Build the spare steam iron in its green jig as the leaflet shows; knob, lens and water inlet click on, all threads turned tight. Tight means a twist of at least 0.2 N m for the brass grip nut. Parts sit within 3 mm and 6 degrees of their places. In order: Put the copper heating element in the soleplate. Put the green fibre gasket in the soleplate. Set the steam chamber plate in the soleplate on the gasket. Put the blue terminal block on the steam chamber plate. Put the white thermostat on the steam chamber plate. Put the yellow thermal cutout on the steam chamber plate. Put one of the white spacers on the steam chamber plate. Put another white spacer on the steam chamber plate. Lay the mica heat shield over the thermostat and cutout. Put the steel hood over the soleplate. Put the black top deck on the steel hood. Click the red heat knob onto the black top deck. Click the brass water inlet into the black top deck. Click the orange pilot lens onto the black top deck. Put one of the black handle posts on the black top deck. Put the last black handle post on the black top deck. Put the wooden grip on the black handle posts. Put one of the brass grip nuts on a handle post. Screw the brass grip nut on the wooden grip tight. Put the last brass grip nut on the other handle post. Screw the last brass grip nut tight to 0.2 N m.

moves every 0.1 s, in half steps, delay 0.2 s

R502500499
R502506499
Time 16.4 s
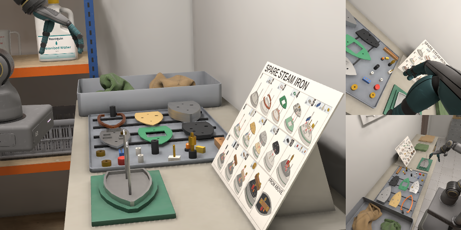C514 R428539594500600500600500499080t513490603i518589604m503590605e339497637

R502520499e500518500
R503538500e500536500
R503556500e500552500
R503564500e500558500
R503564500e500558500
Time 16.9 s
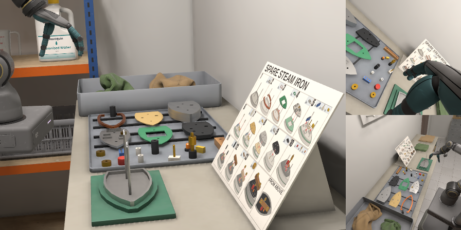C514 R428541594500600500600500499080t513490603i518589604m503590605e338499637

R502554499e500558500
R502536499e500548500
hold
hold
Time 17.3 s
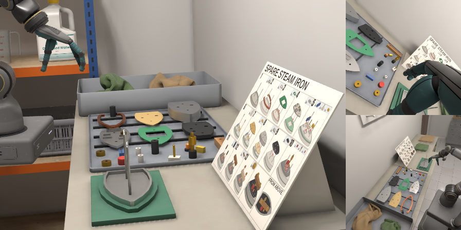C514 R428552594500600500600500499080t513490603i518589604m503590605e339510637

hold
hold
hold
Re508494514
Re516488523
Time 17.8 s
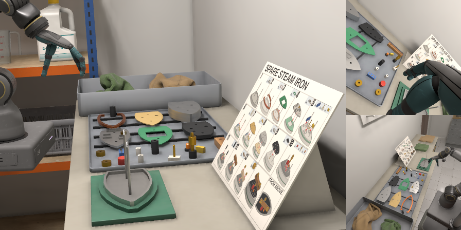C514 R428553594500600500600500499080t513490603i518589604m503590605e339512637

hold
hold
hold
hold
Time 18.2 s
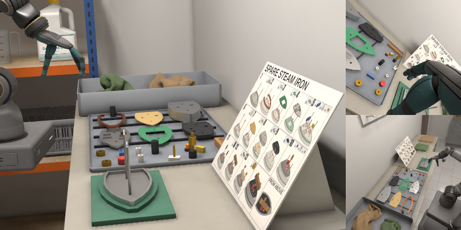C514 R428553594500600500600500499080t513490603i518589604m503590605e340511639

hold
B498496502
B494486507
R500500497 B489472513
B484459518
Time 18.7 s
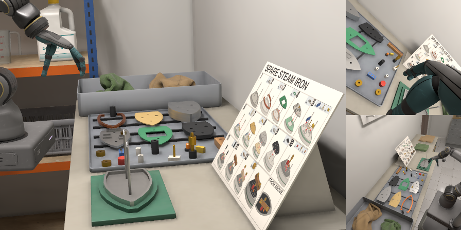C514 R428553594500600500600500499080t513490603i518589604m503590605e340510638

B480449522
B477443526
B476440528
B477441527
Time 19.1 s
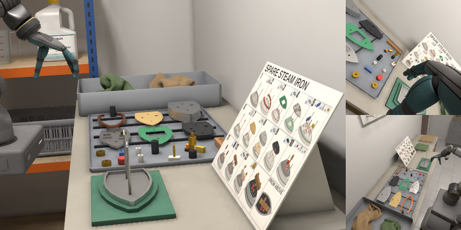C514 R424553581500600500600500504080t513490603i518589604m503590605e333510618

B479445525
B481452522
B485463518
B490475512
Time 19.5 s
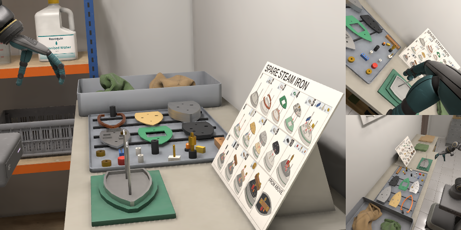C514 R419553562500600500599500512080t513490603i518589604m503590605e326510594

B495488505
hold
hold
hold
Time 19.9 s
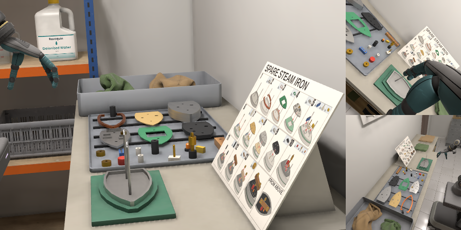C514 R418554555500600500599500515080t513490603i518589604m503590605e324510586

hold
R510504510t500502501i500498501m500498500
R521510527t500507501i500493501m500492500
R534518547t500511501i500489501m500488500
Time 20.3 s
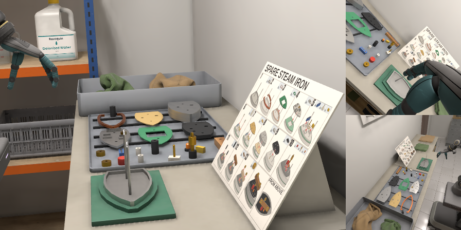C514 R418553556500600500599500515080t513490603i518589604m503590605e324510587

R546524565500502500500t500513500i500488500m500488500
R557530585t500512500i500489500m500488500
R564536600500504500500t500512500i500489500m500488500
R567538610t500513500i500488500m500488500
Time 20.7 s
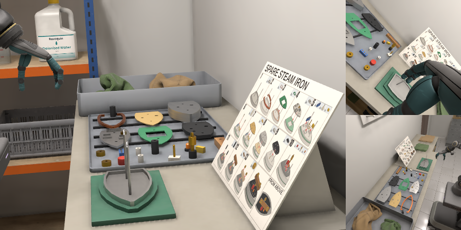C514 R423556563500600500599500514061t513503605i518576605m503577605e327509588

R564540617t500513500i500489500m500488500
R560542621502502499500t500511500i500489500m500489500
R555542625502502499500t501512498i500491498m500495499
R549544627502504499500t500499500i500498500m500498500
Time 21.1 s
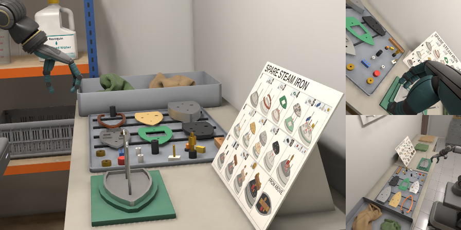C514 R432561578500600500599500513035t513516605i518563606m503563605e331507590

R545542628t500499500i500499500m500499500
R537544628t501517495i499488497m500493498
R533542629500502500500t500501500i500499500m500498500
R527542631t501509498i500495499m500496499
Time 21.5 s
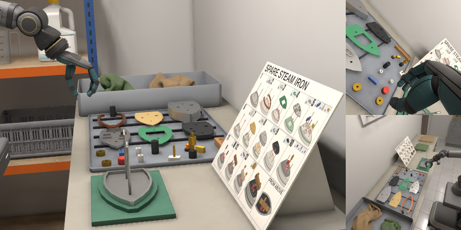C514 R441569600500600500599500511022t513522604i518556605m503557605e340505594

R524542634502504499500t499492502i501506502m500502501
R521542634m500502501
R521542634
R520542635503502500500i500502500
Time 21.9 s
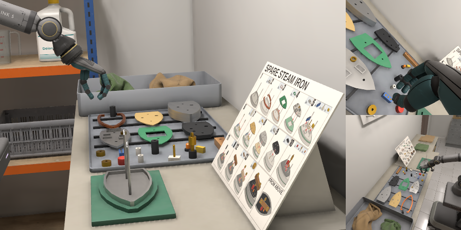C514 R445575618500600499600500510010t513529603i518551604m503554604e346504598

R518542633
R518542633502504499500
R518542633502504499500
R520542635
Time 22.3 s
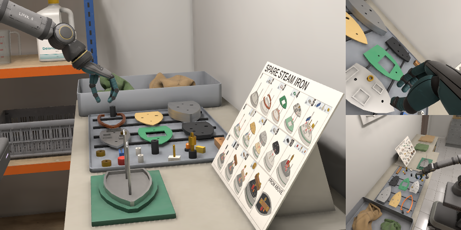C514 R448582642499600500600501508020t512523604i518556605m503556605e360506604

R520542632502504499500
R520542632
R518542633502504499500
R518542633
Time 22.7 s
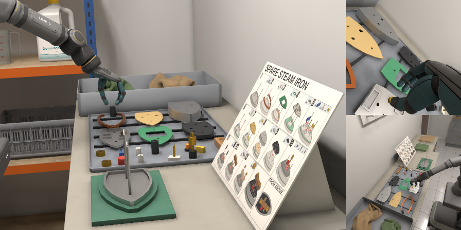C514 R451589663500600500600500506020t512523604i518556605m503556605e373511613

R519542630
R516538617502502499500
R515532600
R509524577502502499500
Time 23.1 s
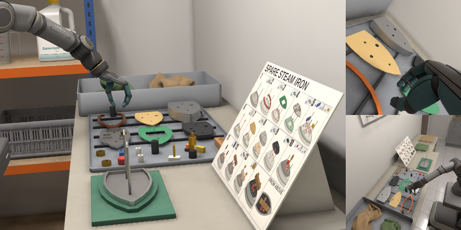C514 R454596685500600500600500505020t512523604i518556605m503556605e383521626

R508516555
R505510532
hold
R501500504500500500500
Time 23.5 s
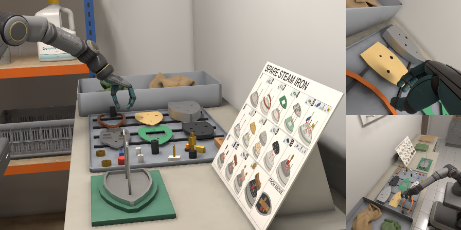C514 R455600696500600500600500504020t512523604i518556605m503556605e386527632

hold
hold
hold
R500508497
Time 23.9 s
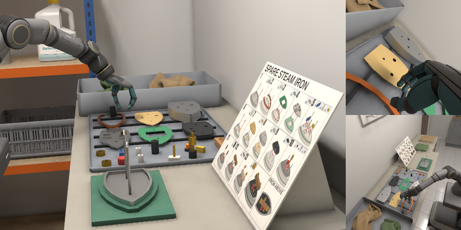C514 R456600698500600500600500503020t512523604i518556605m503556605e386529634

R500518497
R500534497
R499544498
R499546498
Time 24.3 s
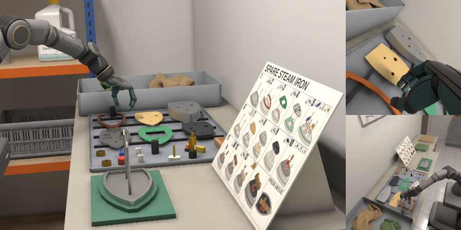C514 R456603698500600500600500503020t512523604i518556605m503556605e386530634

R499544498
R499534498
R500522497
R502512499
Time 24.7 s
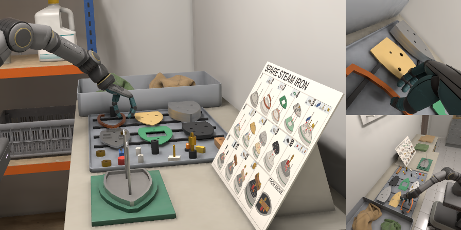C514 R455609698500600500600500503020t512523604i518556605m503556605e387532635

hold
hold
hold
R499498498
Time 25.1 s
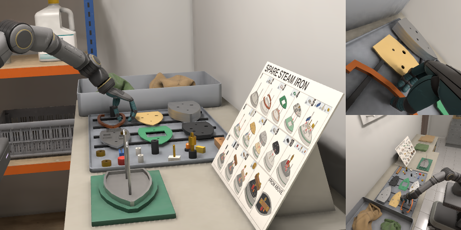C514 R456611698500600500600500503020t512523604i518556605m503556605e387533636

hold
Rt500505500i500495500m500495500
hold
Rt500505500i500495500m500494500
Rt500504500i500495500m500494500
Rt500504500i500495500m500494500
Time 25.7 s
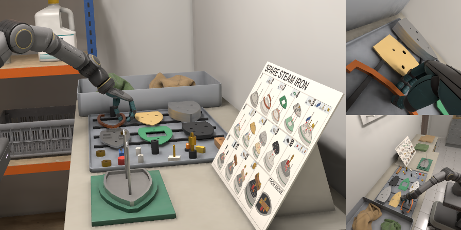C514 R455611698500600500600500503011t512527604i518551605m503551606e387533636

Rt500502500i500494500m500494500
Rt500499500i500494500m500499499
Rt501507498i499496498m500497498
Rt502520493i499490495m500494497
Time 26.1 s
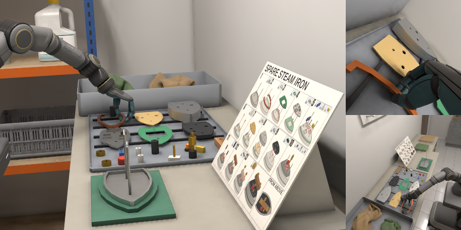C514 R455611698500600500600500503006t512528605i518547606m503547606e387533636

Rt504529486i499485491m501491495
Rt504530485i499483491m501490495
Ri500482491m501489495
Rt503528486
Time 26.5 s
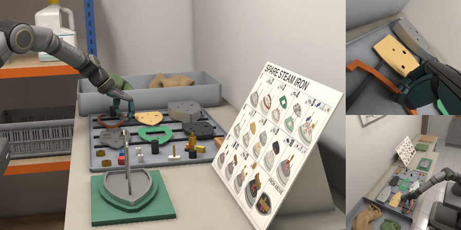C514 R455611698500600500600500503003t512530604i515546605m504546605e387533636

Ri500481491m500490495
hold
hold
hold
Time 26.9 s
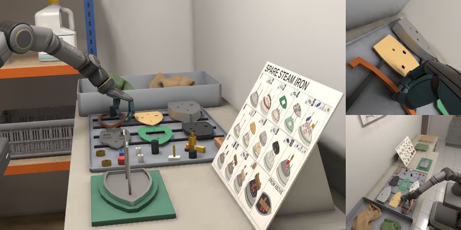C514 R455611698500600500600500503003t514531604i518546605m504546606e387533636

hold
R502496496
hold
hold
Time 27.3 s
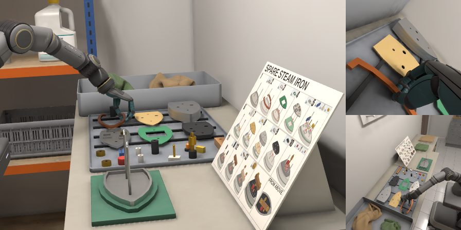C514 R455611698500600500600500503003t513530604i518546605m504546606e387533636

hold
hold
R500482497
R501466494
R503446478
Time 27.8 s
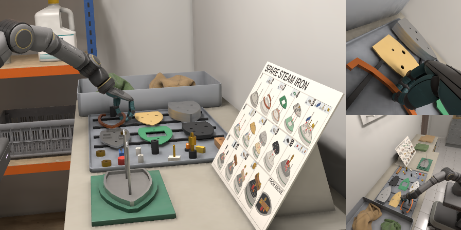C514 R456611698500600500600500503003t513530604i518546605m504546606e387532636

R508436455
R514434420
R518436394
R519442373498498501500
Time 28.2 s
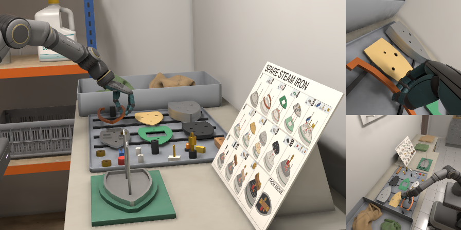C514 R456602693500600500600500504003t513530604i518546605m504546606e385526631

R522446366
R522450360
R522450360
R522450360
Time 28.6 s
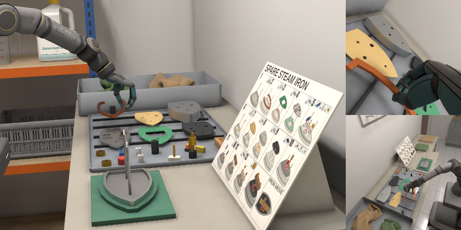C514 R459595676500600500600500504003t513530604i518546605m504546606e382519622

R524450362
R524450362
R524452362498498501500
R522452360
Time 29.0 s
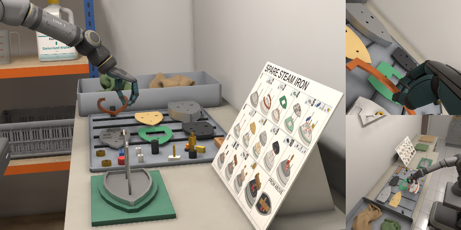C514 R464586651500600500600500505003t513530604i518546605m504546606e375511608

R524450362
R524450362
R524450362
R522452360
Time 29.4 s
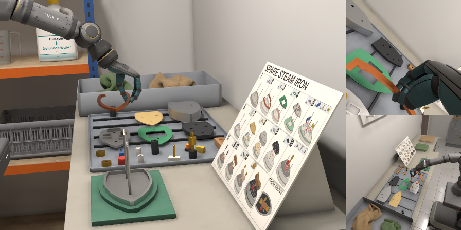C514 R467578629500600499600500505003t513530604i518546605m504546606e370508601

R522452360498498501500
R522454360
R522456360
R524462359
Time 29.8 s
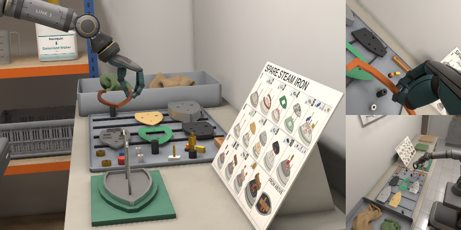C514 R471571608499600499600501506003t513530604i518546605m504546606e369507597

R524466359
R524470356497498500500
R524474356
R523482355
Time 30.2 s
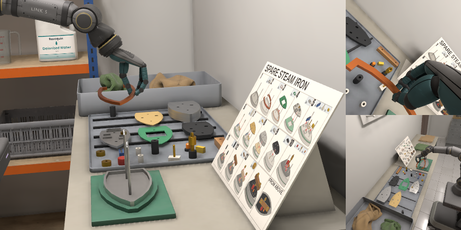C514 R474565585499600499600501506003t513530604i518546605m504546606e372509591

R523488355
R523494355i498483492
R524500356
R524516359
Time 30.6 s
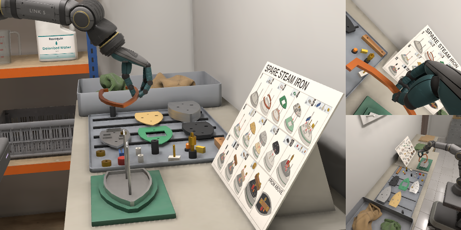C514 R478563565499600498600501507003t513530604i518546605m504546606e376512586

R522536366498498501500
R517570392e538560435
R512600422i499482491e524550446
R505624455e510534461
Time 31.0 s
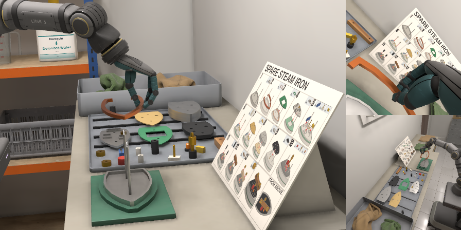C514 R481566543499600498600501508003t513530604i517546605m504546606e385520575

R502634480
R501628494i497484492
R500612500
R500586500
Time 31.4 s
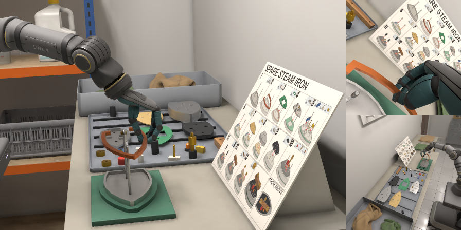C514 R483585536499600498600501508003t513530604i520545605m504547606e388527568

R498562501
R500536500
hold
hold
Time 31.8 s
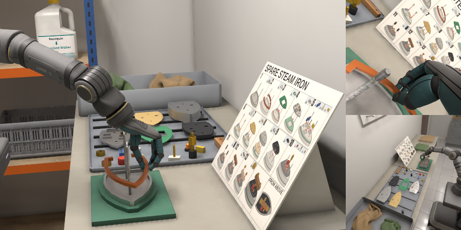C514 R483600536499600498600501508003t513530604i519545605m504546606e390531565

hold
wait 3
R500498503
hold
hold
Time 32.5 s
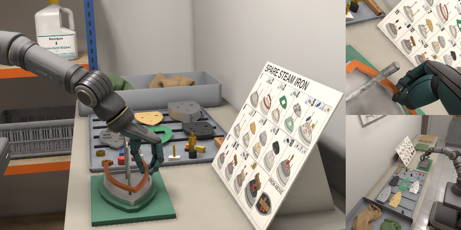C514 R483600536499600497600501508003t513530604i519545605m504546606e390531565

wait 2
R500502503499504498500
R500506503498506497500
R500512503498510494500
R498516501497512492500
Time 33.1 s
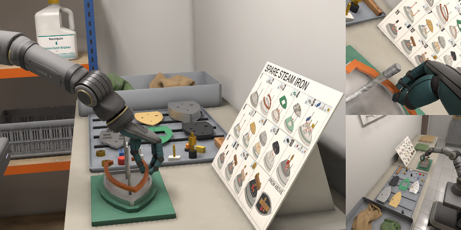C514 R483601536499600497600501507003t513530604i519545605m504546606e389530565

R498516501497512492500
R498512501496510495500
R498510501498506497500
R498510501
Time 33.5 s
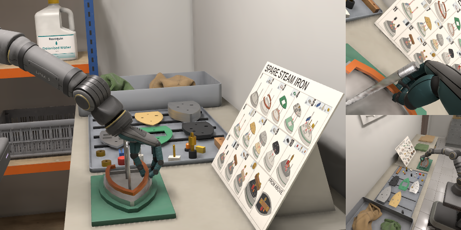C514 R483603536503600496600497502003t513530604i519545605m504546606e389529566

R498510501
R498510501
hold
hold
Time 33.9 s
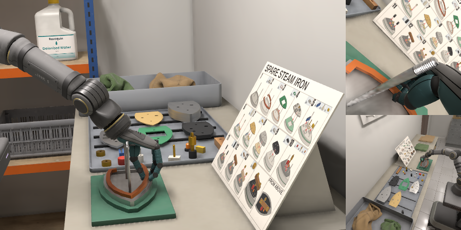C514 R482605536504600495600496499003t513530604i519545605m504546606e388529566

Rt504529486
hold
hold
R500500500t502516494i498492496m500494497
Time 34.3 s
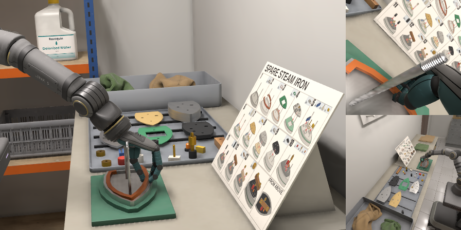C514 R482606536504600495600496499003t513530604i519545605m504546606e388529566

Rt500501500i500500501m500499500
Rt500499500i500501500m500501500
Rt500499500i501502500m500502500
Rt500499499i501502499m500502499
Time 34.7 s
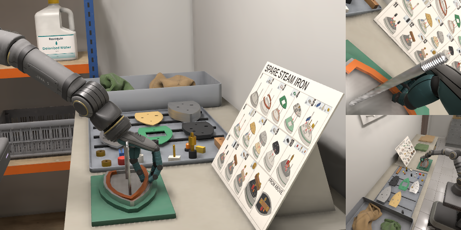C514 R482605536504600495600496499006t513528605i518546606m504547606e388529566

Rt500498499i501503500m500503500
Ri500504500m500503500
hold
Rm500503500
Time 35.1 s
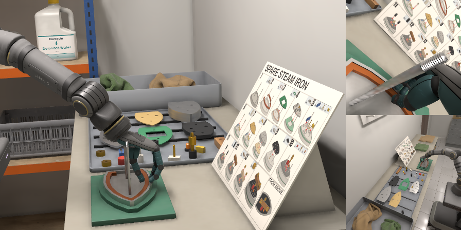C514 R482606536504600495600496499010t513526604i519549605m504550606e389529566

Rm500502500
Rt500501500i499501500
hold
Rm499499499
hold
R501498502t500496501i500504501m499504500
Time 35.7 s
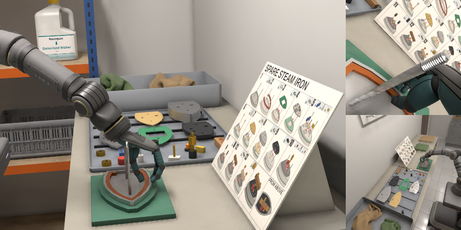C514 R482606536504600495600496499013t513526604i518552605m504552605e389529566

R501484502t500491500i500510500m500510500
R501466502t500489500i500511500m500511500
R501440502
R500420510
R504406535
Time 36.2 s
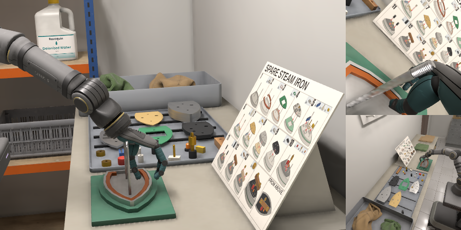C514 R482602536504600495600496499033t512517604i518563605m503563605e388528567

R505406565
R510426597501498502500
R511450621
R514474634
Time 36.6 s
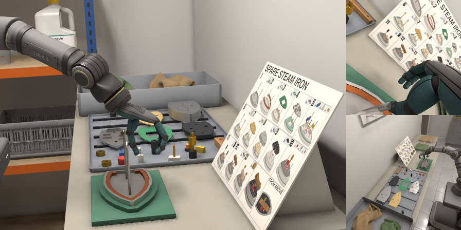C514 R483589542504600494600496499036t512515604i518564605m503564605e386523571

R514490641501498502500
R516496643504496502500
R516498643
R513500643
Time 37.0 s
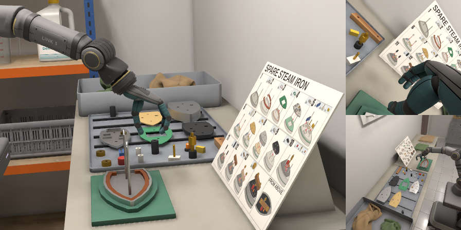C514 R485584566503600495600497501036t512515604i518564605m503564605e385517583

R514500644501498502500
R513502643501498502500
R516502643501496502500
R516506643
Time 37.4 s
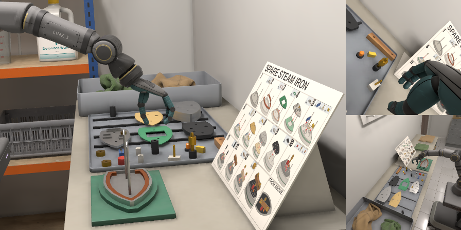C514 R488585588502600496600498502036t512515604i518564605m503564605e385516593

R516510643503496500500
R514514641
R513518640504498502500
R513524640
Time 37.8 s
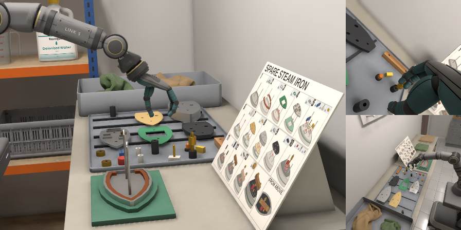C514 R490586611502600497600498504036t512515604i518564605m503564605e388517602

R513532640502496503500
R514540637
R513546633
R510548617503498500500
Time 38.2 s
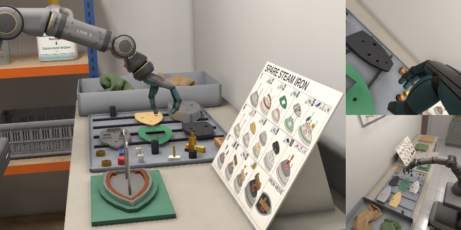C514 R492590633500600499600500505036t512515604i518564605m503564605e392523611

R510544599
R507540571
R506534546
R503524523
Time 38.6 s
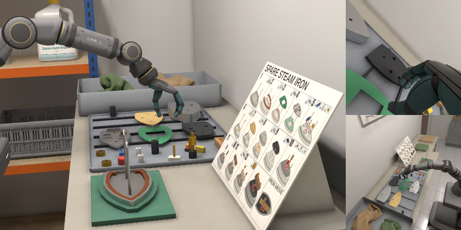C514 R494597649500600499600500506036t512515604i518564605m503564605e396529618

hold
R500504503500498500500
hold
hold
